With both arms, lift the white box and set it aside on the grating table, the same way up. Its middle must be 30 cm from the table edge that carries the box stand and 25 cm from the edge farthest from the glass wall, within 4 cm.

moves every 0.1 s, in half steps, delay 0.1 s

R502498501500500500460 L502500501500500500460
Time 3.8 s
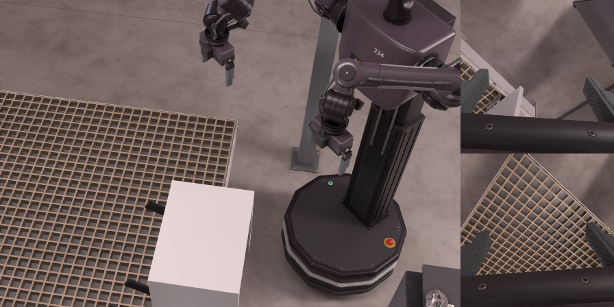C553 R497856594500600500560500420110e533783661 L571853514500600500560500420110e648777515

R502500501494500501460 L499500494501498504500
R504502501487502505460e503502534 L492502486504496509500
R504502501478504510460 L488506476508492514500
R504502501470506512472 L483508467509490520500
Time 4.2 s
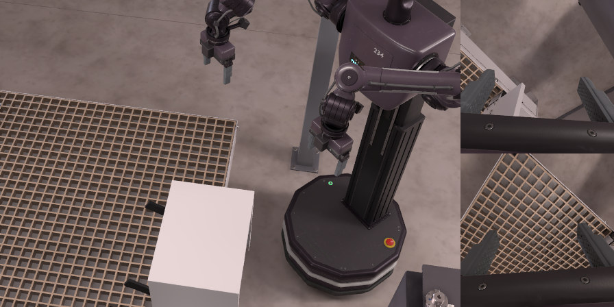C553 R497857594497600493559496420083e533783665 L569854511496600503562505422089e649778513

R506502499466506513500 L480508464510490522500e522546457
R503502497466506513500 L478506462510490522500e520548458
R503500497468506512500 L477508460510488522500e519546462
R504500499466506513500 L475508461510488522500e520548464
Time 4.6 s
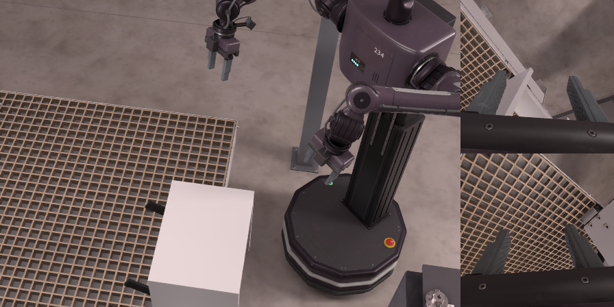C553 R497858594486594469557482420062e533793684 L564855503479597510566521428070e655787505

R504500499466504513500 L478508462510490522500e518552466
R504500501466504513500 L480506462510490522500e517554469
R504500501468506512500 L478504462510488522500
R504500501468506512500 L477506460510488522500
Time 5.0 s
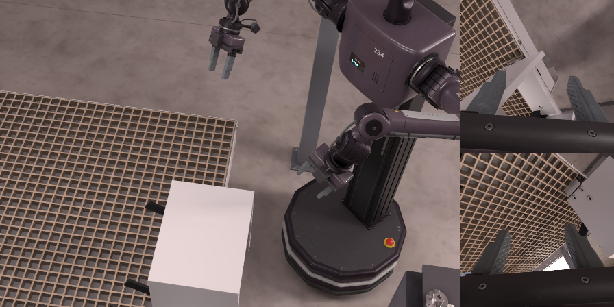C553 R497858593476581447556467424062e534809700 L559857494462591515567538436070e660798497

R504500499466506513500 L478506462510490524500
R503500497466506513500 L477504460510490524500
R502500493468506512500 L479504460510490522500
R500502492468504512500 L479506460510488522500
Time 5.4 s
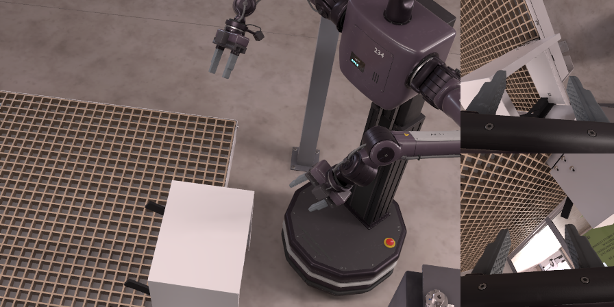C553 R498858593465562430557454431062e539832710 L553859485446582519564555445070e664806494

R497506486466504511500 L479506460510488522500
R495506481465504509500 L480504462510490522500
R493510473465504509500 L479504460510490522500
R487514466465504507500 L479504460510488522500
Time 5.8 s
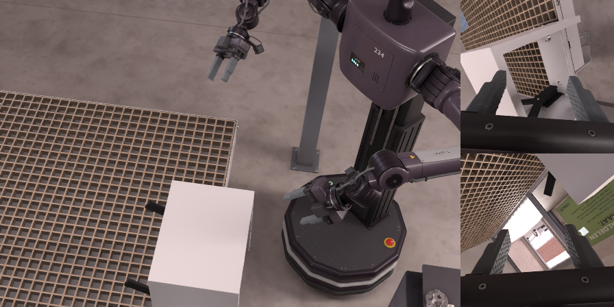C553 R496859588459539418559443443062e547853713 L548860476431570520557569456070e667814492

R483520457466504505500 L480504462510488522500
R477524450468502504500e485520481 L483502465509490520500
R471526445472500503500e481558459 L483504467509492518500
R468532434473500501500e483590432 L481502466509490520500
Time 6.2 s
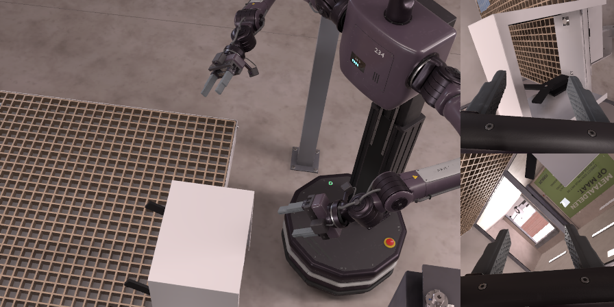C553 R492864579456519412560433455062e549861711 L543861468421559519550579465070e668820490

R467536420475498498500e481598412 L480502462510488522500
R465538414481494497500 L481504459510488522500
R465538414484492494500 L481504459510490522500
R465538414488492493500 L481502459510490522500
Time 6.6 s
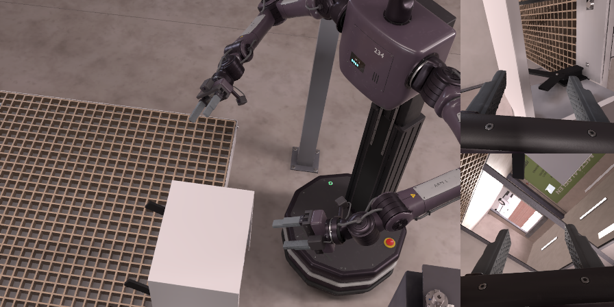C553 R482873560457502410559425470062e545881694 L538863459411542516538589476070e668825489

R463538414490494492500 L481500459510488524500
R464538416490494492500 L482500461510488524500
R464538416490492492500e489510443 L482502461510490522500e472544495
R462538417490492492500e477504396 L482502461510490522500e468552498
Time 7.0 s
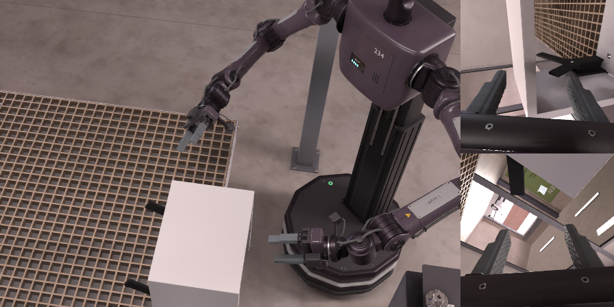C553 R474882540462497408556419480062e541891672 L533863449404525511523596487070e664832488

R456536418492492492500 L482504461510488522500e462550497
R460538417491492490500 L481502459510488522500e461548502
R464536423490494492500 L484502463510490522500e455550503
R472528439492496494500 L489502472508490516500e462544504
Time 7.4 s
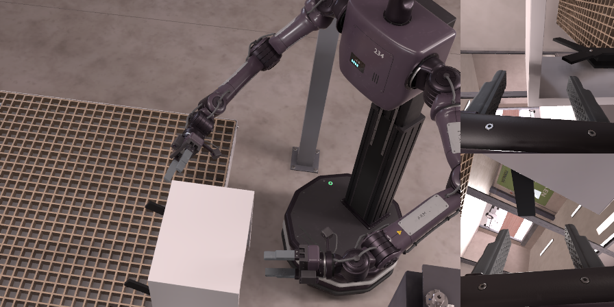C553 R465891521467492406552415489062e537890650 L528864439400508504507600496070e658843488

R480516462495496495500 L493500481505492511500
R488506487 L499496494
L500494506500500502500
hold
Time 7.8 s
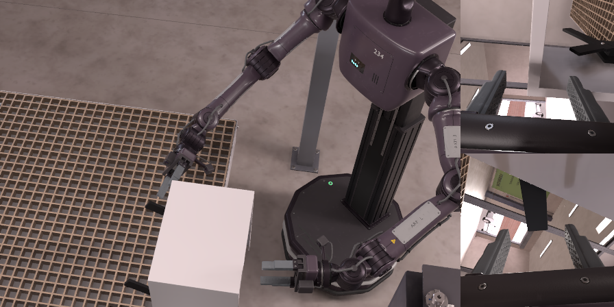C553 R461895513469489406550414493062e535885635 L527865434400501500501600500070e654849489

hold
R500498502
hold
hold
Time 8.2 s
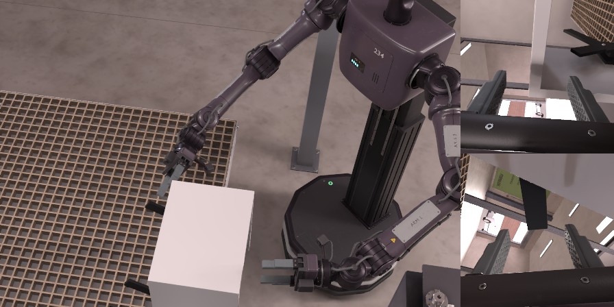C553 R461894513469489406550413493062e535885635 L527865435400500500500600500070e654849489

L501496506
hold
L501496506
hold
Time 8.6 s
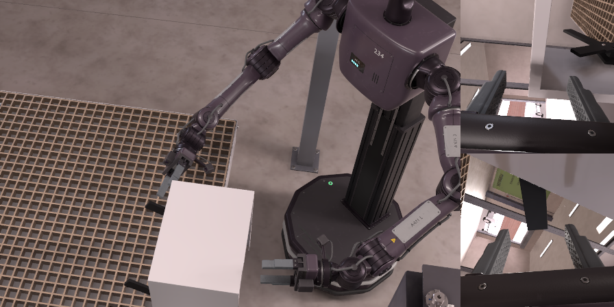C553 R461894513469490406550413493062e535885635 L527865435400500500500600500070e654849489

hold
L501496504
R503496503e497502495 Le490508501
Re495510497 Le492512500
R501496506e495516497 Le493516498
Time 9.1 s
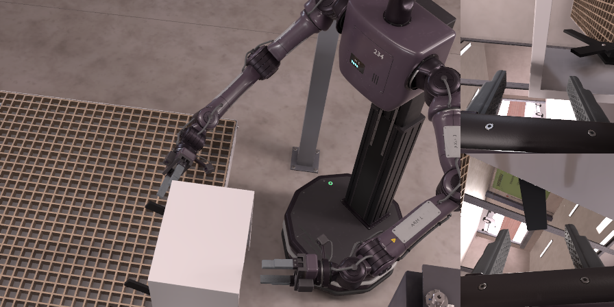C553 R461894513469490406550413493062e535885635 L527865435400500500500600500070e654849489

Re495520497 Le493518498
Re493524498 Le493522498
Re491528498 Le493524498
Re491528498 L501494504e493526498
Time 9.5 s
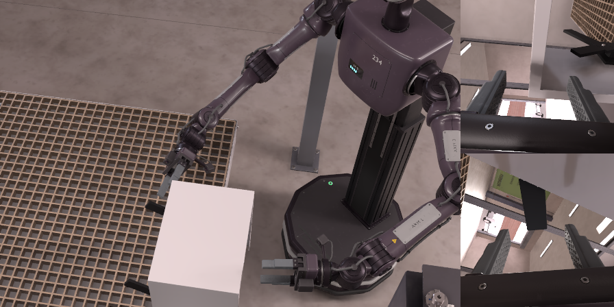C553 R461894513469490406550413493062e534891637 L527865435400500500500600500070e655853489

Re491528498 Le493526498
Re491528496 Le493526498
R501498504e491528496 Le493526498
Re491528496 L501496504e491526498
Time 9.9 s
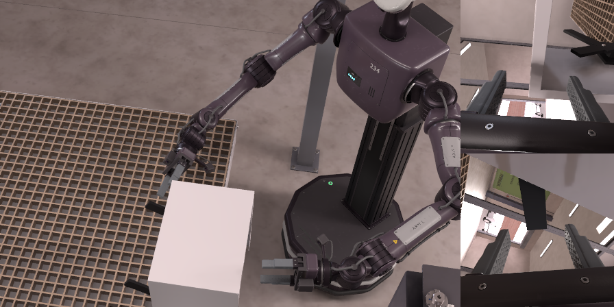C553 R461894513469490406550413493062e532899638 L527864435400500500500600500070e656858488

Re492524494 L501500504e491524498
Re494518493 Le489520499
R501498504e494512493 Le489516499
Re496508493 L501498506
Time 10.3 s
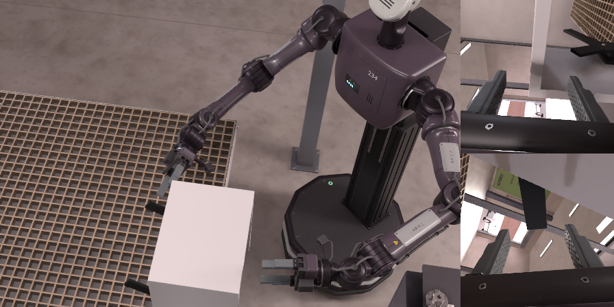C553 R461894513468490406550413493062e531905639 L527865435400500500500600500070e656863488

hold
hold
hold
hold
R497500486 L485500504
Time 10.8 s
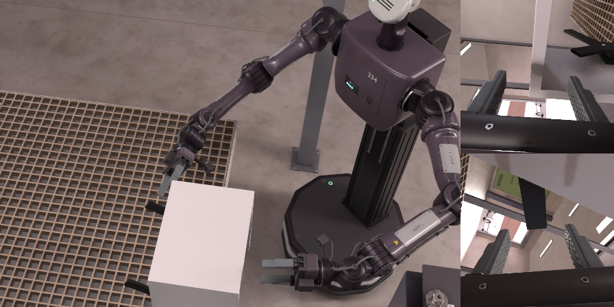C553 R461894513469490406550413493062e531906639 L527865435400500500500600500070e657865488

R493498471500502500500 L466500505e453514502
R488496460 L453500504498500500500e441516505
R484496455 L449502503e434510507
R484490453 L450496505e430504508
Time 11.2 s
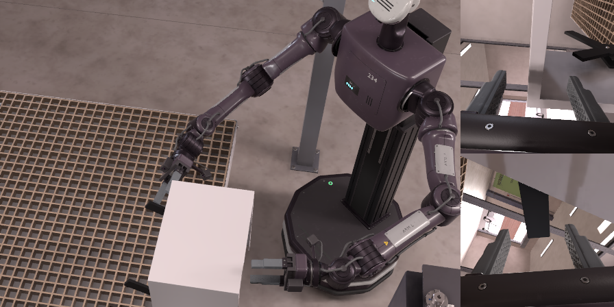C553 R458894506468489406550413493062e530904632 L519865435400500500500600500070e650867488

R487492456500500500495 L452498506500500500474e429502512
R491492463 L458498505e429500514
R493494471 L466496505e438498516
R495494481 L477496506
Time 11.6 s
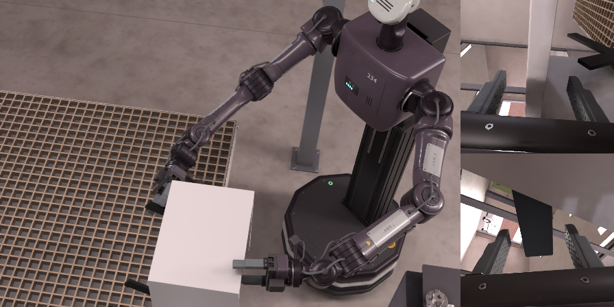C553 R455893495468489406550414493062e529894619 L508865435400500501500600500070e636867490

R498494490 L487496505
hold
L501498506
hold
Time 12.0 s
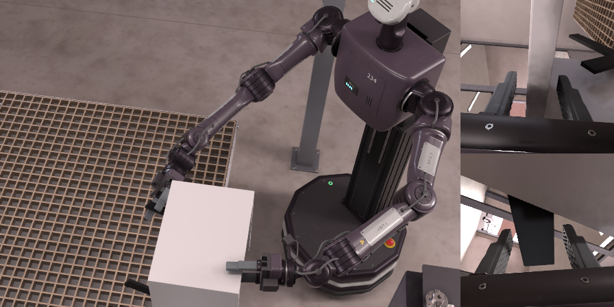C553 R454892492468489406550414493057e530887613 L505865435400500501500600500044e631867492

R504498507500500500460 L501498506500500500460
R504498507500500500460 L501498506500500500460
R506498507500500500460 L501500506500500500470
R506498507500500500466
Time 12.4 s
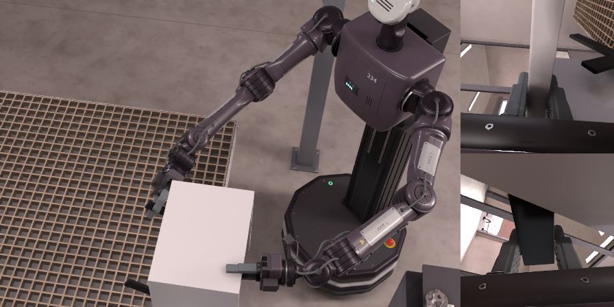C553 R454892492468490406550414493034e530887613 L505865435400500501500600500019e631867492

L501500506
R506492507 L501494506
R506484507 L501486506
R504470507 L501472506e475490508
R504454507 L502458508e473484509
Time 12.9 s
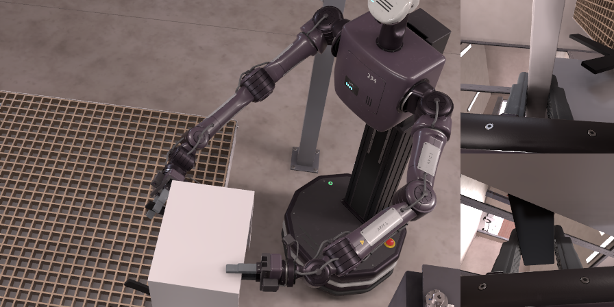C553 R454892492468490406549413492034e530888614 L505865435400500501500600500019e631866492

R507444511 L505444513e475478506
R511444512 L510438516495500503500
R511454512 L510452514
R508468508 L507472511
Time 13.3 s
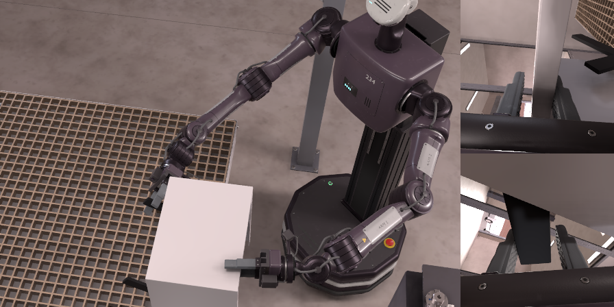C553 R453885492468491406549413492046e528888616 L504857435400500500500600501036e630864492

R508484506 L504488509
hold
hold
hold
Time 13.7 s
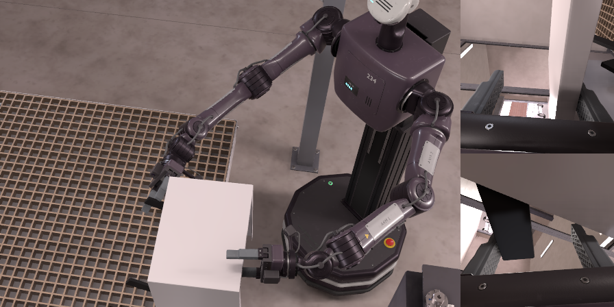C553 R454881492468490406549413492079e528887616 L505853435400500500500600500079e630863492

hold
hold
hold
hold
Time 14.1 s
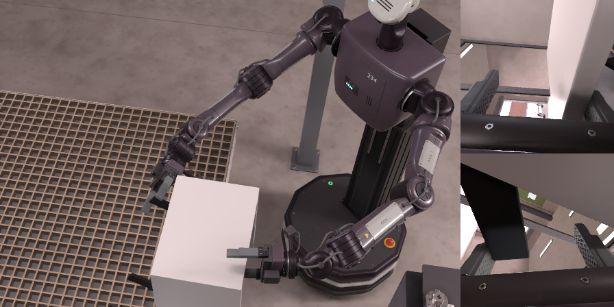C553 R454882492468490406549413492077e528887616 L505854435400500500500600500080e629863492

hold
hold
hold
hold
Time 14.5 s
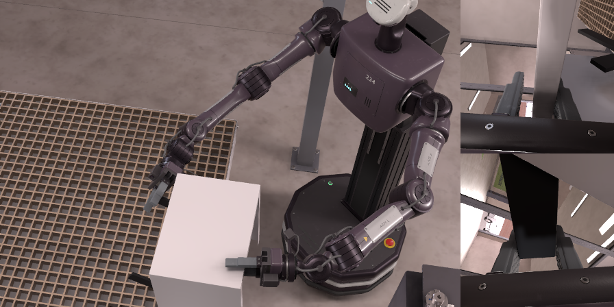C553 R453883492468490406549413492034e528888616 L505855434400500500500600500023e630863492

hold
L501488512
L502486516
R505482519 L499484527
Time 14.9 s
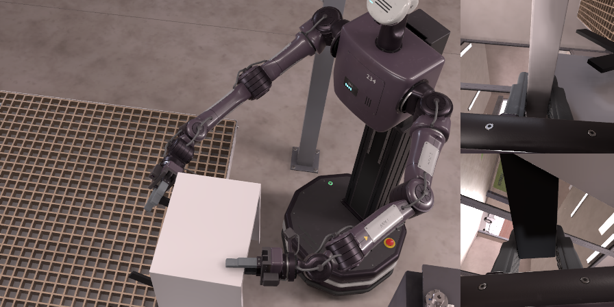C553 R453883492468490406549413492034e528888616 L505856434400500500500600500019e630863492

R499480535499502502500 L490484542500502502500
R489482554 L478484559
R479480570499502502500 L469486572499504502500
R472480582499504502500 L460486587499506502500
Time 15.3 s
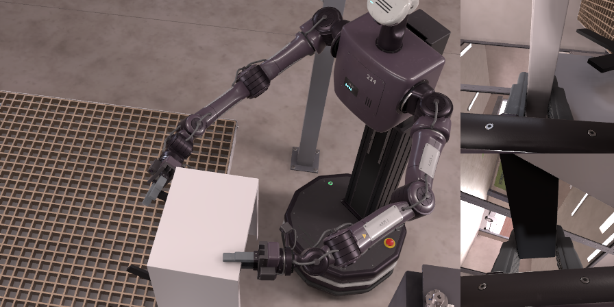C553 R451883498467491406549413491034e527891622 L502855439400500500500600500019e631866492

R466480593499504502500 L455486596499506502500e476510510
R465480598499504504500 L452488601499506502500e469512514
R465478598 L454486601499506502500e457518519
R465480598499504504500 L454488601499506502500e456514520
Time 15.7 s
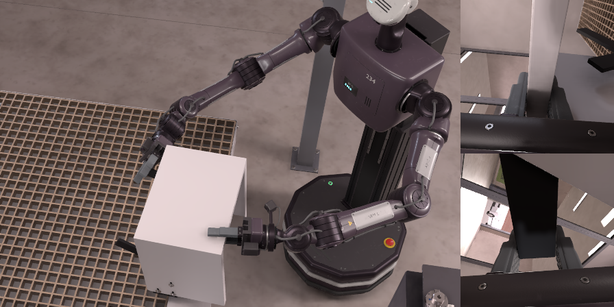C553 R442882518464491407549413490034e524896636 L492855457400499503499600501019e629871493

R465482598499504502500 L454488601500506502500
R465482596499504502500e490488548 L454488601500506500500
R465480596497504505500e489484546 L453486599499508502500
R465482598499504504500 L453490599
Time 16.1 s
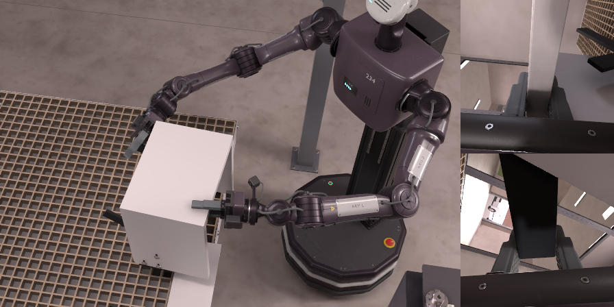C553 R433881539462491408549414488034e522896650 L481855477400499506499600501019e623875497

R465484596499504504500 L453492599500506502500
R467486595499504502500 L455492598500506500500
R466486593499506504500 L455492598500506502500
R468486593 L457494598500506502500e442492540
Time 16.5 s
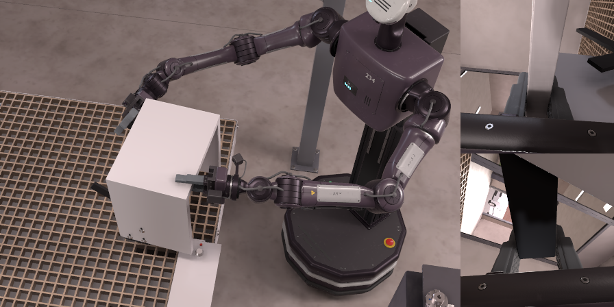C553 R424882561459490409549414487034e521895661 L470856497400498509498600501019e614877503

R468490593501504504500 L457496598500506502500e445486541
R468492593499506504500 L457498596500506502500
R468496593499506504500 L457502598499506502500
R468502593501504504500 L457506598500506500500
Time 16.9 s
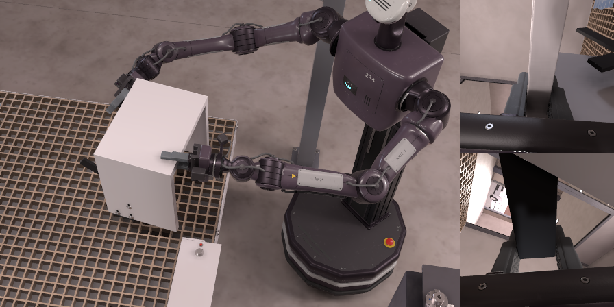C553 R415883582456490411550415486034e521891669 L459857517401496512496600501019e604877511

R470504590501504504500 L459510595500506500500
R473510581501506504500 L465518588500506502500
R479516570 L472524575500506502500e456490561
R491516544 L484524552e466488546
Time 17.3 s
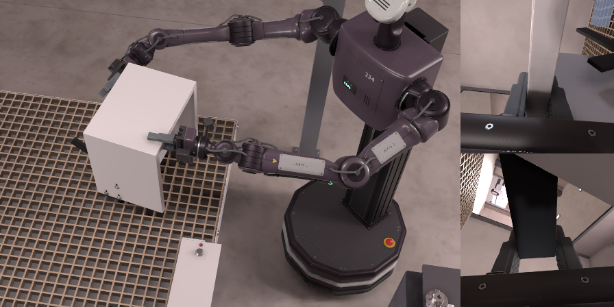C553 R406888603454490412550415484034e519884671 L449863536401496516496600501019e594878522

R504514517 L498518525
R514514498 L508518508
R515512496 L509516504
R515510496 L510514506
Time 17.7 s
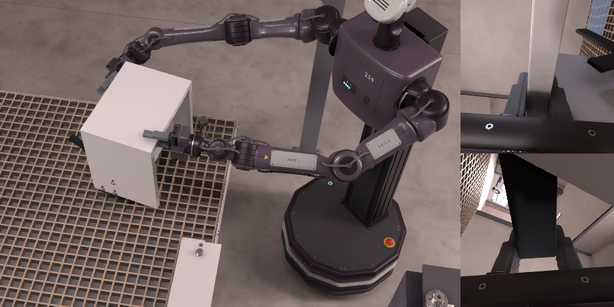C553 R403895609453490412550415483034e516879667 L445870543402495517495600501019e592879527

R514504498 L508510508
R514498498 L508502508
R515498500 L508502508
R514500498
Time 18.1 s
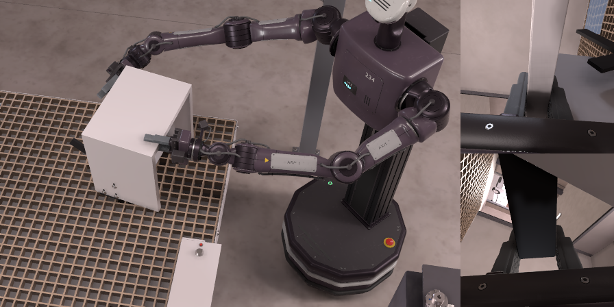C553 R403898609453489412550415484034e516879664 L446873542402495517495600501019e592881528

L506502507
R514500498501502504500
hold
hold
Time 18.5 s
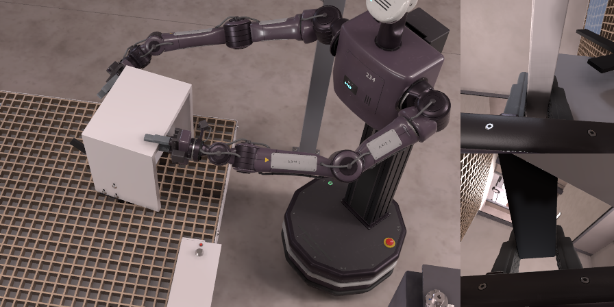C553 R403898609453489412550415484034e516879663 L446873542402495517495600501019e592881528

R514502498500500502524 L506502507500502500526
hold
hold
R515500500 L508504506
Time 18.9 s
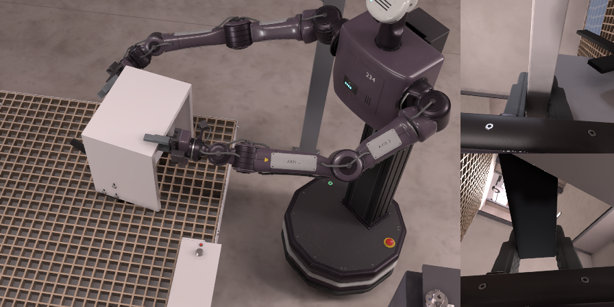C553 R403898609453489412550415484038e515879663 L445873542402495517495600502019e591880529

hold
hold
R511498501500502502504 L507504496500500498530
R518500512 L521502495
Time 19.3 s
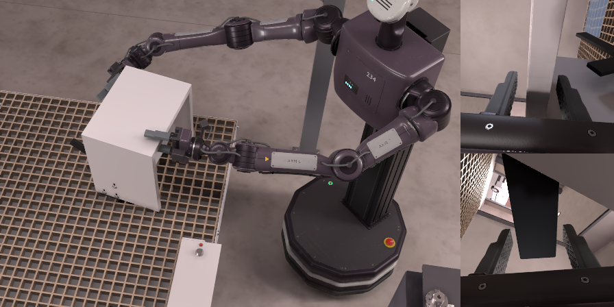C553 R404899609453489412551415484058e516879663 L446873544402495518495600501045e591881529

R526500530500500500500 L540500494
R538500550e521528557 L562500490
R545502563 L576500489
R547504569 L581502487e560530452
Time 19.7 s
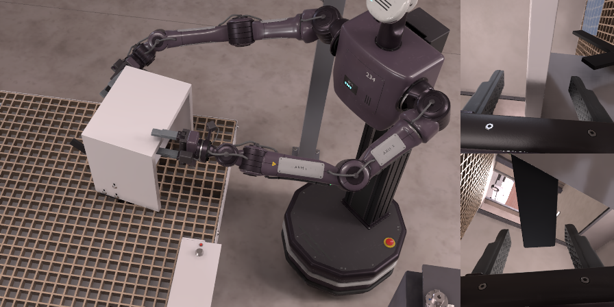C553 R407900615452489413551416483062e519884672 L453874542402496518496600501075e598886522

R544504567 L579502488e559524456
R537504556 L567504487e549520467
R529502542 L551502491e538514478
R520500522 L530500494e518506489
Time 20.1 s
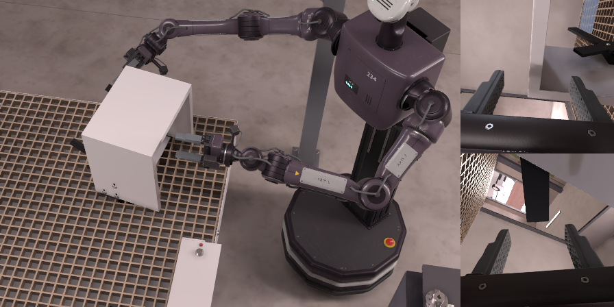C553 R415901630452489413551416483062e527890684 L470875539402496518496600501075e612892511

Le502502500
hold
R504496499
hold
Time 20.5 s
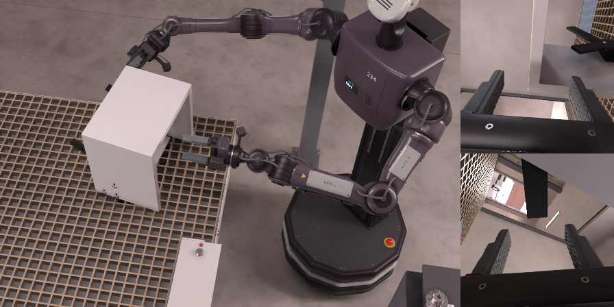C553 R417902633453489413551416483062e528891687 L473875538402496518496600501075e615893509

hold
R508494500
hold
L506498499
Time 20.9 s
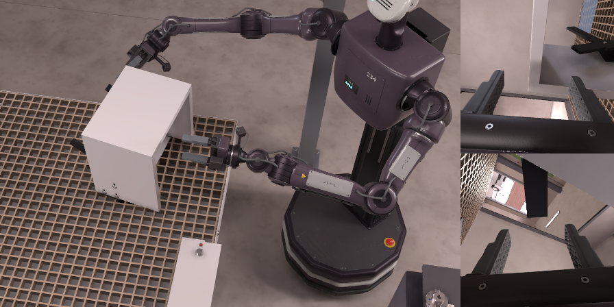C553 R417902633453489413551416483062e528891687 L473875538402496518496600501075e615893509

L507498496
hold
hold
hold
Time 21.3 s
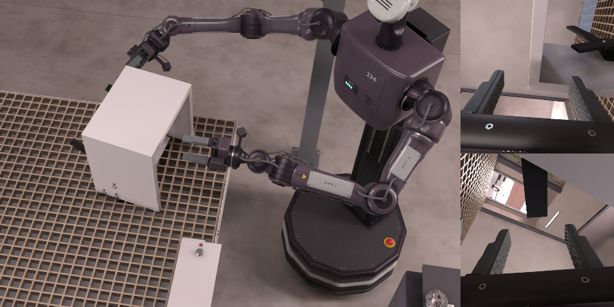C553 R417902633453489413551416483062e528891687 L473875538402496518496600501075e615893509

hold
hold
hold
hold
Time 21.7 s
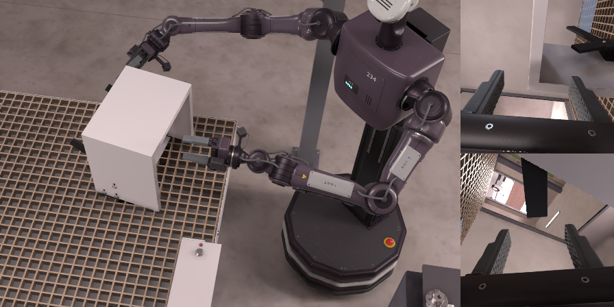C553 R417902633453489413551416483062e528891687 L473875538402496518496600501075e615893509

hold
hold
hold
hold
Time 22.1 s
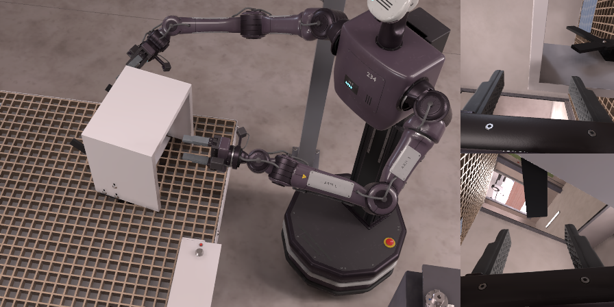C553 R417902633453489413551416483062e528891687 L473875538402496518496600501075e615893509

done
